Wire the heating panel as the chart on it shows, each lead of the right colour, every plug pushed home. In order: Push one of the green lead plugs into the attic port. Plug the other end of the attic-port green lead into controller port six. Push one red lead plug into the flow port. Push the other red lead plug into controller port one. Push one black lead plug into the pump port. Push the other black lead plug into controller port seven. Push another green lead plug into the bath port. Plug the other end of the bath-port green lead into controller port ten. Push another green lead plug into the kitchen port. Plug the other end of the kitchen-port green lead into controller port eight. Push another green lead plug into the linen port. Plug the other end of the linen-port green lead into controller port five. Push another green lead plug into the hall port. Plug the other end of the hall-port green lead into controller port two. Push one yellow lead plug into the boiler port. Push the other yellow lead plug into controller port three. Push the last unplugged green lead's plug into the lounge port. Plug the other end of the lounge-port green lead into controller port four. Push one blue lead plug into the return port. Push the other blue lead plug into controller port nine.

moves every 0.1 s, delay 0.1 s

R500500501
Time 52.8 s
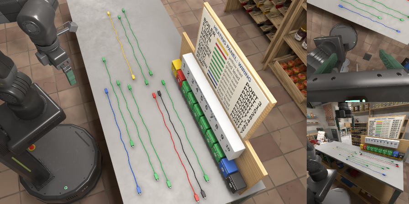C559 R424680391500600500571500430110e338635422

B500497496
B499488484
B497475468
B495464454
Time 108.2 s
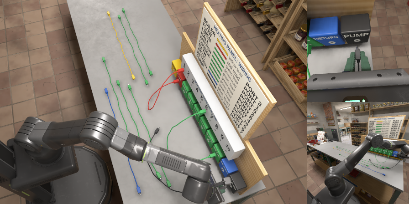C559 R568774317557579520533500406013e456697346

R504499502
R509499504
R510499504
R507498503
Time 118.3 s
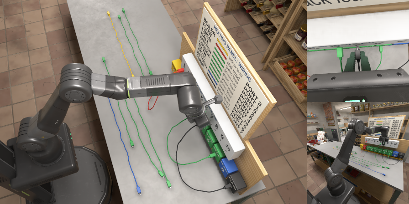C559 R553741376538592513533500406013e439675377

R507500503501500498500
R508500503
R509500504
hold
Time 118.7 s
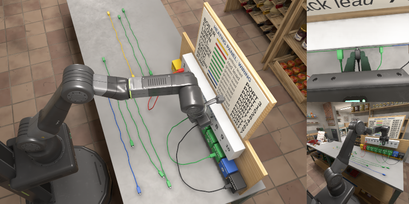C559 R554741376538591514533500406013e441677377

R506500503
R506500503501500497500
hold
hold
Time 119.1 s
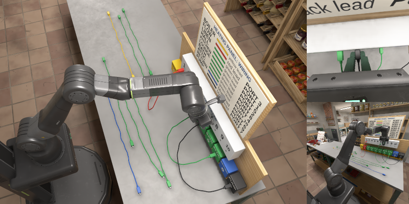C559 R555741376538591514533500406013e441677377

R502499501500500498500
R500499500500500499513
R499499500
R499499501500500499500
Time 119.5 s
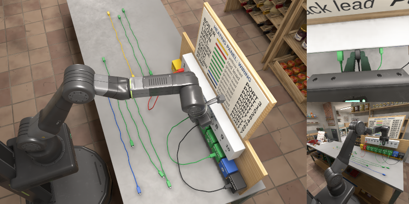C559 R555741376538592513533500406013e440676377

hold
R498498500
R495492498
R490486497
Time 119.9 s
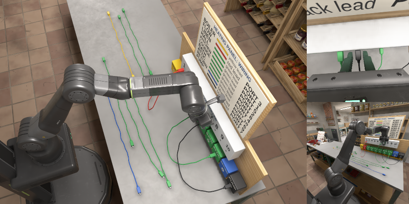C559 R555741376539591513533500405026e439676377

R481477494
R473474489500503500500
R470486480500512498500
R473504473501522497500
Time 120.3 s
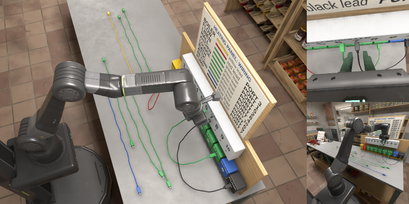C559 R546732372540591512529500404026e429668375

R478516471501527496500
R482521471500528496500
R483522472499528496500
R483521472499528496500
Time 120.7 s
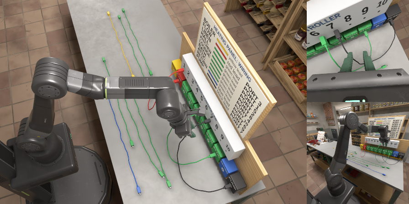C559 R537740359547588495489500401026e421664374

R482521471498527496500
R481522471498527496500
R481522471498528496500
R481522471497528496500
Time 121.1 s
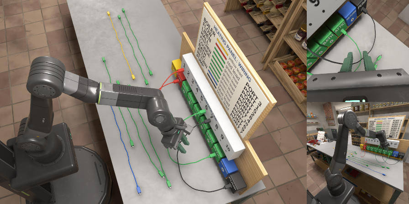C559 R530750347545585474450500413026e420663374

R480522471497528496500
R480523472497528497500
R480526472497528497500
R481531474496527498500
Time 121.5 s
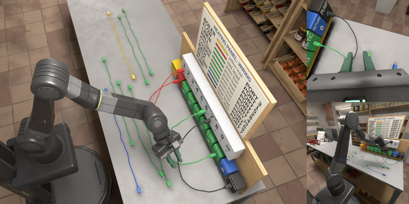C559 R521760334534582453419500441026e425666373

R486536482497521499500
R492537491498514499500
R495531497499508499500
R497522499499504499500
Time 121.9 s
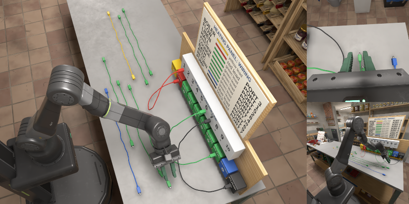C559 R517776327520579443406500466026e435672372

R498511500
hold
hold
hold
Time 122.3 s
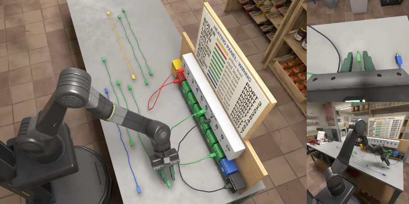C559 R516780327520579442405500468026e437674372

R499506501500499500500
R499513502500498500500
R499519502500498500500
R499520501500498500500
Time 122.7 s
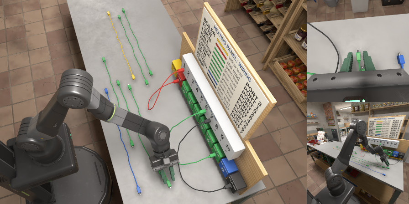C559 R516785328521579442406500466026e440676372

R499518500
R499515501
R499510501
R499506500
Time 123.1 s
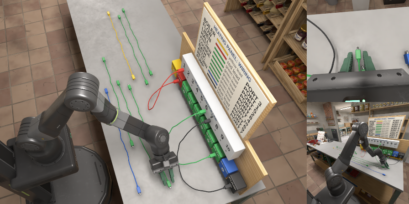C559 R517792328521579442406500465026e443679371

hold
hold
R499499501500500500474
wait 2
R499499500
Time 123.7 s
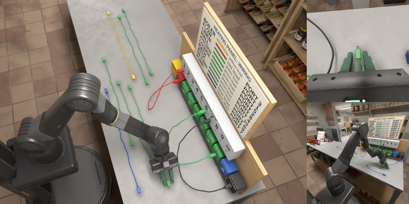C559 R517793328521579442406500465026e444679371

hold
hold
hold
hold
R499486500500499500500
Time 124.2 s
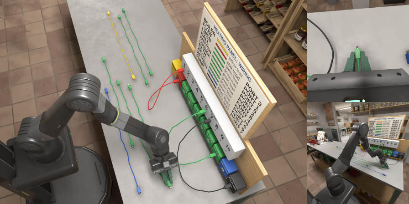C559 R517793328521579442406500465013e444679371

R499471500500498499500
R499456501500496499500
R500448502500493500500
R505451506500486501500
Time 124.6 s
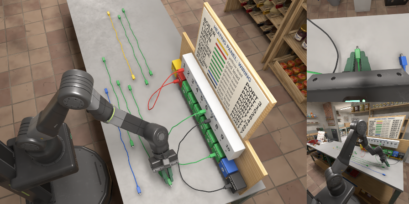C559 R517776328526579444409501459013e433671371

R509461511500478500500
R512473514500473500500
R511482515500472500500
R511486515500471499500
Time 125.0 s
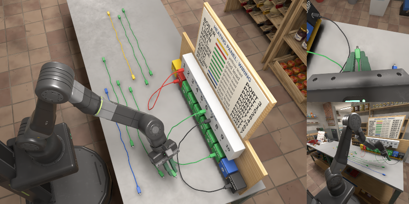C559 R522763333544579457430500428013e423665371

R511487515500471499500
R511487516500471500500
R511487517500471500500
R509487516500472500500
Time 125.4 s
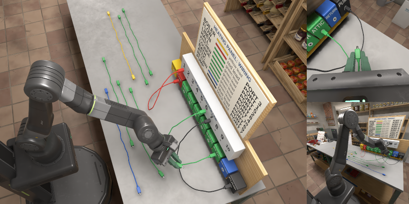C559 R526759339557579477462500408013e418662370

R508487516499472500500
R508488517499472501500
R509489518500471501500
R515498519501472500500
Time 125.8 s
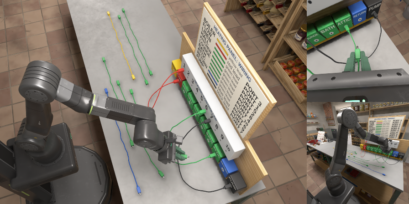C559 R531754346561579501503499400013e417662368

R521510520501475500500
R527528519500484500500
R530540518500493500500
R527538521
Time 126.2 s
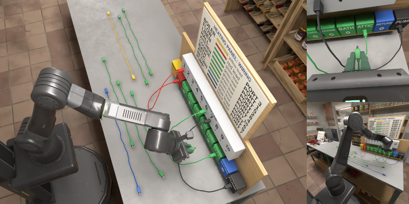C559 R541761354558579520532500405013e432670366

R521528524
R514517524
R509510520
R503504512
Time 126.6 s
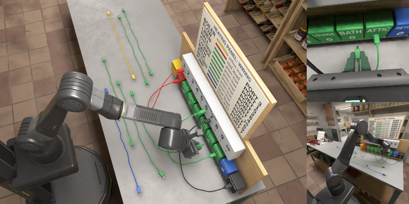C559 R550773364558579520533500406013e440676370

hold
hold
R499499500
hold
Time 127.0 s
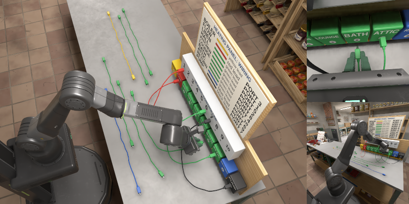C559 R551774366558579520533500406013e440676371

R504499502
R508499503
R509500504
R507499503
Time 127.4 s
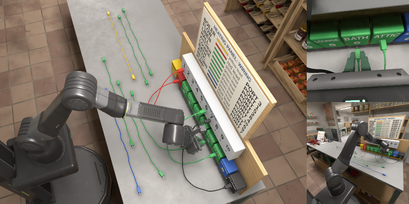C559 R554774367558579520533500406013e442678371

R506498503
R505498503500500499500
R506499503
R507500503500500498500
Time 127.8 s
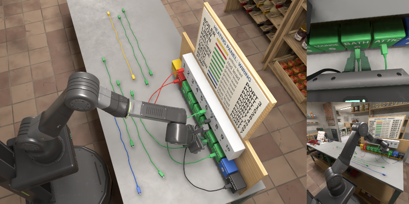C559 R556774368558579520533500406013e443679372

R509500503
R510500504
hold
hold
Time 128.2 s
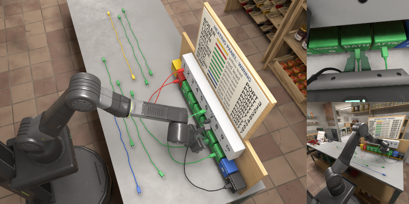C559 R557774368558579520533500406013e445680372

hold
R503499501
R500499500500500499513
hold
hold
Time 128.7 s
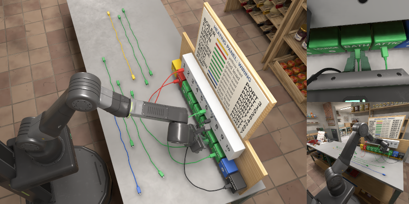C559 R558774368558579520533500406026e444680372

R499500501
R497498500500500500500
R494492499
R491485498
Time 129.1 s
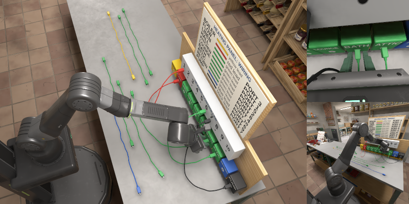C559 R557773368558579520533500406026e443679372

R484474495
R477465493
R469459491
R463458492500499500500
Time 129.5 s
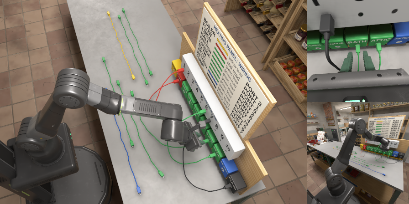C559 R548759365558578520533500406026e432670370

R455463497500495501500
R449472505499491502500
R447483516499486502500
R448492528499482503500
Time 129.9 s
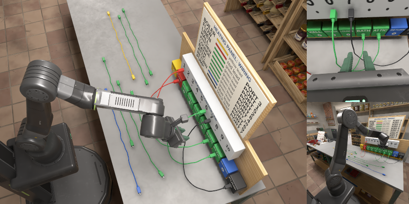C559 R524746368553580529548500412026e412660370

R456497542498477504500
R464499552497474504500
R469501556497473503500
R470501557497472503500
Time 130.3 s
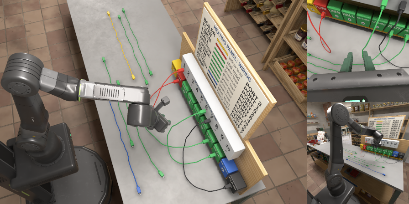C559 R510746387538583540573499432026e404657374

R470501557497472503500
R470500556497472503500
R469500555497472502500
R469502555497473502500
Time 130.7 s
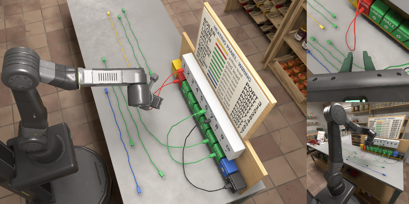C559 R497746411517586547594499467026e402657379

R469507553496473501500
R468515550496474501500
R467524545497476501500
R468531540498478500500
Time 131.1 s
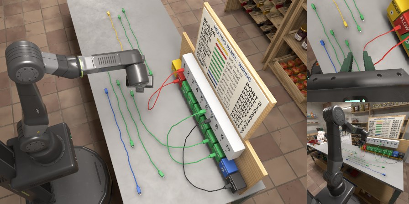C559 R482754434496590544600500509026e404658386

R470537535498479499500
R474540529498481500500
R482541519498486500500
R490539510499491499500
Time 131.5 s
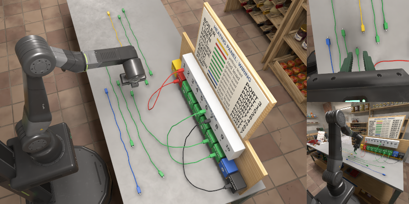C559 R473770445487591539595500532026e410662395

R495531503499494499500
R498521500
R499511499500499500500
hold
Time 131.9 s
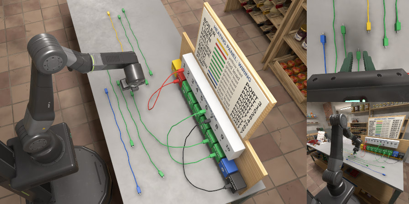C559 R472780446485591538593500537026e415665399

hold
hold
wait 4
R500506498500502500500
R501514497500504500500
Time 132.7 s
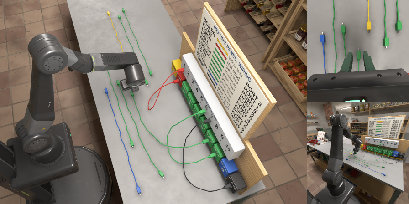C559 R472781446485591538593500537026e416665399

R501519496500505500500
R500520496500505500500
R500518498
R500515499
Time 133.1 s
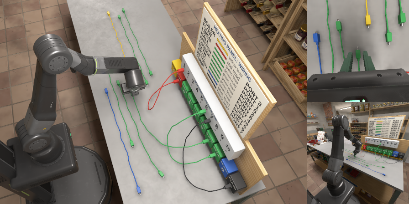C559 R473789444487591539595500531026e420668401

R500510499
R499506499
hold
hold
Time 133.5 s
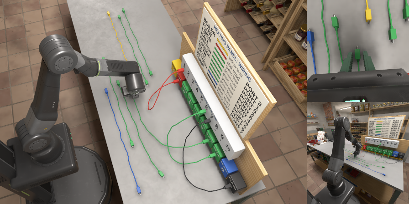C559 R473793444487591539595500531026e422669402

R500500499500501500474
hold
R499499500
hold
